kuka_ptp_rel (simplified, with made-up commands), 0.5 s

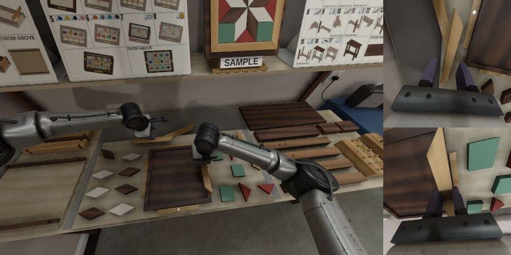R joints 70 19 -76 101 73 -101 65, 484 -22 92, 0 0 -100, 21 -98 0, 24. L joints 106 43 -121 99 89 -55 -27, 589 237 115, 27 -9 -96, -96 -13 -25, 42. Torso joints 353. Base. Head 5 51. Camera 236 7 617, 63 6 -78, 9 -100 0

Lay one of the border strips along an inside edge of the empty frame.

R: PTP_REL {A1 -1.51, A2 -1.33, A3 -1.13, A4 -1.26, A5 -1.95, A6 1.36, A7 0.11}
R: GRIP(14.8)
L: PTP_REL {A1 -2.56, A2 -0.48, A3 -0.30, A4 -1.19, A5 -1.89, A6 1.79, A7 0.37}
